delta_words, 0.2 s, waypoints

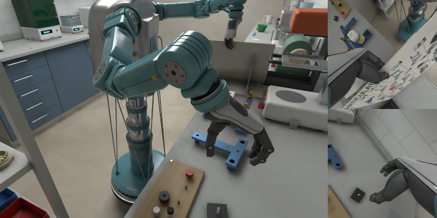R 137 290 302, -1 100 1, 98 1 -18, 69, tips 15 5 125, 24 88 125, 6 89 125. L 342 255 1049, 32 82 47, 36 -57 74, 0, tips 17 -40 124, 25 -52 126, 9 -52 125. Base. Camera 1399, 0 52 86, 100 1 0

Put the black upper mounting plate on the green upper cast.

R left 6 near 6 tipaway 0 open 1t500500500i500500500m500500500 L right 0 tipleft 1t503473487i496510496m496513493 B499500500
